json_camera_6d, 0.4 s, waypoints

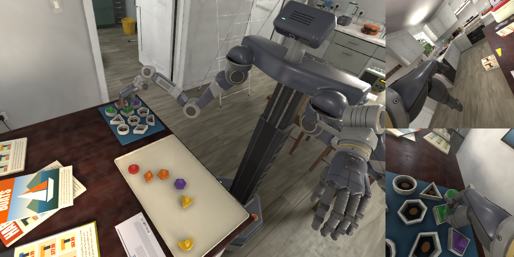R -366 -120 1216, -15 81 57, -96 3 -29, 7, tips 16 34 124, 23 60 126, 6 52 125, -10 43 56, -22 42 50. L 268 177 468, -32 89 32, 42 -17 89, 96, tips 15 12 123, 21 -106 124, 4 -106 125, -13 -107 122, -28 -104 102. Base. Camera 821, 12 -73 -67
{"right": {"position": [-0.366, -0.120, 1.216], "rotation": [0.256, 0.591, -0.765, -0.955, 0.031, -0.295], "gripper": 0.007, "thumb": [0.016, 0.034, 0.124], "index": [0.023, 0.060, 0.126], "middle": [0.006, 0.052, 0.125], "ring": [-0.010, 0.043, 0.056], "little": [-0.022, 0.042, 0.050]}, "left": {"position": [0.268, 0.177, 0.468], "rotation": [-0.852, -0.418, 0.316, 0.415, -0.171, 0.894], "gripper": 0.096, "thumb": [0.015, 0.012, 0.123], "index": [0.021, -0.106, 0.124], "middle": [0.004, -0.106, 0.125], "ring": [-0.013, -0.107, 0.122], "little": [-0.028, -0.104, 0.102]}, "base": [0.000, 0.000, 0.000]}

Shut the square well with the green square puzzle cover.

{"right": {"position": [-0.366, -0.117, 1.218], "rotation": [0.254, 0.591, -0.765, -0.955, 0.030, -0.294], "gripper": 0.000, "thumb": [0.020, 0.046, 0.120], "index": [0.021, 0.045, 0.120], "middle": [0.006, 0.053, 0.125], "ring": [-0.010, 0.043, 0.055], "little": [-0.021, 0.042, 0.051]}, "left": {"position": [0.269, 0.177, 0.468], "rotation": [-0.852, -0.418, 0.315, 0.415, -0.171, 0.894], "gripper": 0.096, "thumb": [0.015, 0.012, 0.123], "index": [0.021, -0.106, 0.124], "middle": [0.004, -0.106, 0.125], "ring": [-0.013, -0.107, 0.122], "little": [-0.028, -0.104, 0.102]}, "base": [0.000, 0.000, 0.000]}
